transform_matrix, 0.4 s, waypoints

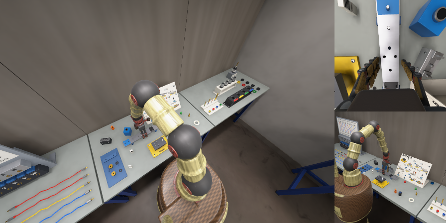R 572 66 888, 0 0 -100, 100 1 0, 72. Base. Camera 44 151 1820, 52 -35 -78, -55 -84 0
matrix: -0.008 1.000 -0.002 0.572 1.000 0.008 -0.004 0.066 -0.004 -0.002 -1.000 0.888; gripper: 0.072
base: 0.000 0.000 0.000

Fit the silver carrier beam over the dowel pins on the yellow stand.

matrix: -0.007 1.000 0.000 0.571 1.000 0.007 -0.004 0.067 -0.004 0.000 -1.000 0.887; gripper: 0.045
